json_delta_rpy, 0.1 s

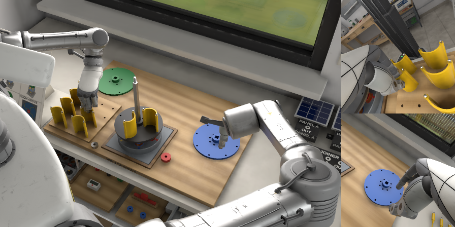R 655 89 140, -10 14 -98, 82 57 0, 23, tips 14 23 134, 17 78 136, 7 47 80, -11 44 71. L 408 495 95, -5 -6 -100, 68 73 -8, 0, tips 18 -45 134, 18 -59 136, 7 -47 74, -11 -44 66. Camera 39 -471 1086, 42 56 -72, 80 -60 0

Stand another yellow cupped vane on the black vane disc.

{"left": {"position": {"x": 0.2, "y": 0.1, "z": 9.7}, "rotation": {"roll": 0.0, "pitch": 0.0, "yaw": 1.5}, "index": {"index_x": 0.0, "index_y": 1.2, "index_z": -0.6}, "middle": {"middle_x": 0.0, "middle_y": 0.0, "middle_z": -1.0}, "ring": {"ring_x": 0.0, "ring_y": -0.5, "ring_z": -0.9}}}
